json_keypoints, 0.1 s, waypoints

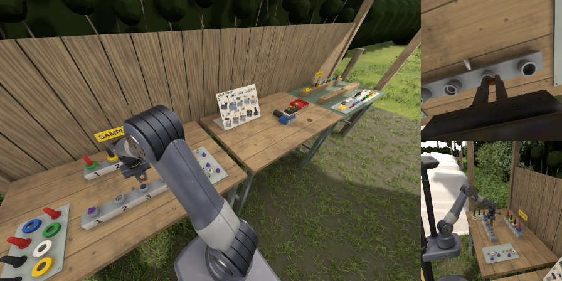R 522 175 971, 0 -1 -100, -1 -100 1, 16. Base. Camera 11 108 1578, 62 -41 -67, -55 -84 0
{"arm": {"points": [522.6, 175.6, 1090.8, 522.2, 192.8, 970.7, 521.8, 156.4, 971.0]}, "base": [0.0, 0.0, 0.000]}

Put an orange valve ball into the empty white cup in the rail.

{"arm": {"points": [510.6, 265.8, 1090.8, 510.3, 281.3, 970.9, 509.7, 250.8, 970.8]}, "base": [0.7, 0.0, -0.001]}
